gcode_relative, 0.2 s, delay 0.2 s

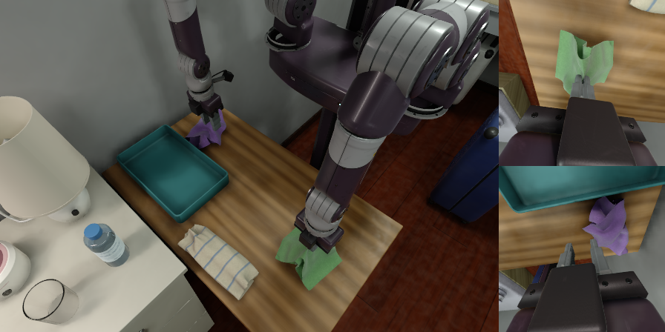R 306 -272 130, -11 0 -99, 1 -100 0, 33. L 400 185 90, -6 0 -100, -6 -100 0, 3. Base. Camera 706 275 790, -43 -42 -80, -68 73 -2

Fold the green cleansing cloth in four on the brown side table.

T2 G91 G1 X1.1 Y15.8 Z13.4 A0.0 B0.0 C0.0 S0.0
